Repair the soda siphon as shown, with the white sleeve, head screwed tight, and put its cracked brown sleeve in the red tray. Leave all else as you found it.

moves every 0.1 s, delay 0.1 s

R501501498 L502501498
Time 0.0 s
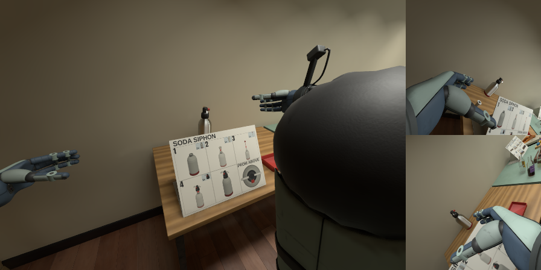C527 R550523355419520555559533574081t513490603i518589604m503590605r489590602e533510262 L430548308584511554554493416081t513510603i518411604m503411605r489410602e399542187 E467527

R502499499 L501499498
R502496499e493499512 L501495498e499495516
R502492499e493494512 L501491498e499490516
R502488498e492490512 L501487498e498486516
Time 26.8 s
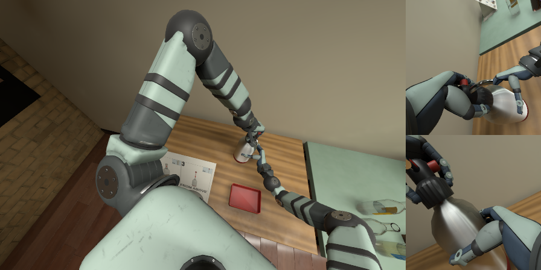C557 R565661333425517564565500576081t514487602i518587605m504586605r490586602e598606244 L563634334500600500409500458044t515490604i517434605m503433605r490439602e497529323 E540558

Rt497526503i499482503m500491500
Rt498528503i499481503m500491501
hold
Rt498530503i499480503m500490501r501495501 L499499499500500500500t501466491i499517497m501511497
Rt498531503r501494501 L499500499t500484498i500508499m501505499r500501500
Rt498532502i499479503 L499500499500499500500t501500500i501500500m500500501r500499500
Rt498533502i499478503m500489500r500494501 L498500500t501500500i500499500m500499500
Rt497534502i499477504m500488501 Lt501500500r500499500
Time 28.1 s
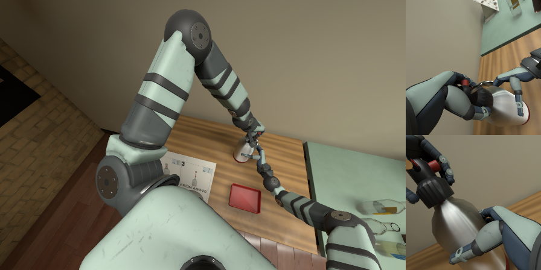C557 R565662333425517564565500576081t514488603i518589604m504588605r490586602e598606245 L563632334504600502410505458055t515495604i517428605m503427605r489433602e497529324 E540558

L502479494508499483500t498507500i500490500m500490500r500488500
L505481493508499483500t499508500i500492500m500489500r500488500
L508483492508498483500t499509499i500494499m500491500r500488500
L513488493506498486500t500507499i501495499r500493500
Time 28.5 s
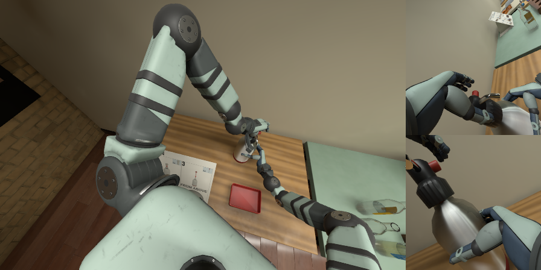C557 R565662333425517564565500576081t514489603i518589604m504588605r490587602e598606245 L567624332529595514415532459078t513505604i517414605m503414606r489417602e492528325 E540558

L520492495504499491500t500504499r500495500
L526496502502499496500
L530498510
L525499521500500499500
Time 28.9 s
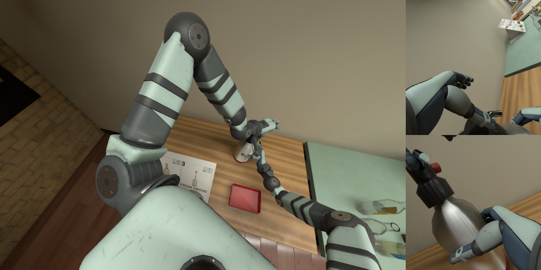C557 R565662333425517564565500576081t514489603i518589604m504588605r490587602e598606245 L576621332538590520420543459081t512512603i518411604m503411606r489410602e496530325 E540558

Rt496531502i500473504r501492502 L514499531
L498499534t500497501
L484498532
L473498522t499497501e475501513
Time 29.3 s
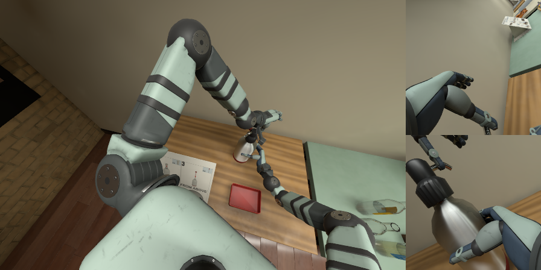C557 R565662333425517564565500576081t514489603i518588604m504587605r490587603e598606245 L580621344539590520420544459081t514511603i518411604m503411605r489410602e497533327 E540558

L465499510e472499511
L465499494t497500500e476496506
L470499481t497502499e482494502
L482499470e495494498
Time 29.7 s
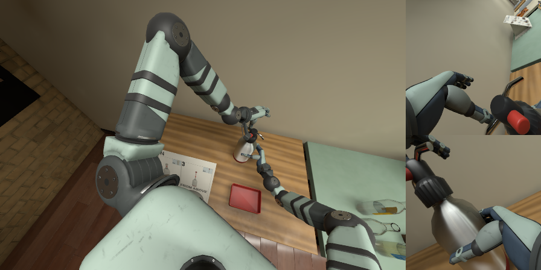C557 R565662333425517564565500576081t514489603i519588604m504587605r490587603e598606244 L567620346540590520420544459081t513507604i518411604m503411605r489410602e486532330 E540558

L495500464t499505499e510494493
L511499466t500505499e523495489
L523499473t502505499e530497486
L531499486e530501487
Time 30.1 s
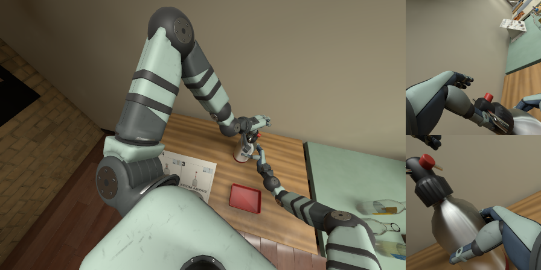C557 R565662333425517564565500576081t514489603i518588604m504587605r490587603e598606244 L567620333539590520420544460081t509510603i518411604m503411605r489410602e488530328 E540558

L535499500t504501500e525506491
L530499515t504499501
Rt495530502r500493501 L521499527t504498501
L506498533t503497501
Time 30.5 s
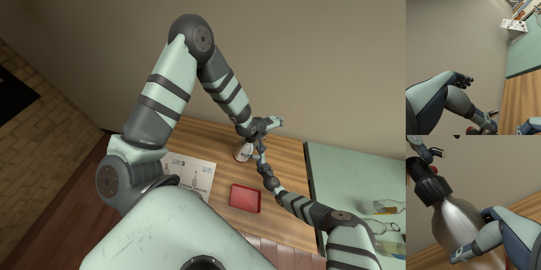C557 R565662333425517564565500576081t514489603i518588604m504587605r490587603e598606245 L580620335539590520420544459081t513515602i518411604m503411605r489410602e498531324 E540558

L491498534t501496502
L478498527t499496501
L468499517
L465499501t496498501
